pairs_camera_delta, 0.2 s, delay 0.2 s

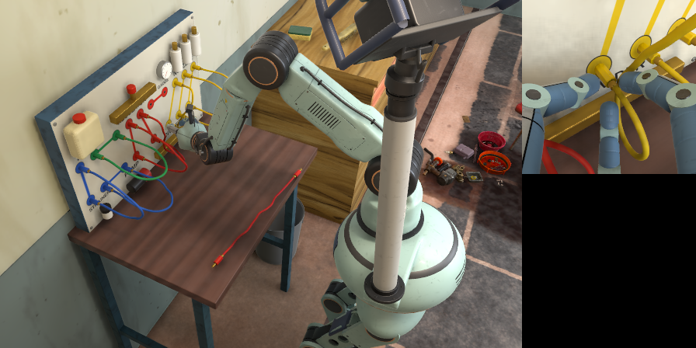R -257 -141 1576, -54 -31 79, 77 19 60, 21, tips 0 -18 147, 17 9 147, -16 9 146. Base. Camera 1948, 1 -72 -70

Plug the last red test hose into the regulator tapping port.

position x=+38 y=+17 z=-30 rotation rx=-1.5 ry=+1.8 rz=+5.3 grip=-1 thumb thumb_x=+0 thumb_y=+1 thumb_z=+0 index index_x=-2 index_y=+0 index_z=+0 middle middle_x=+0 middle_y=+0 middle_z=+0 | base forward=+0 left=+0 turn_left=+0.0
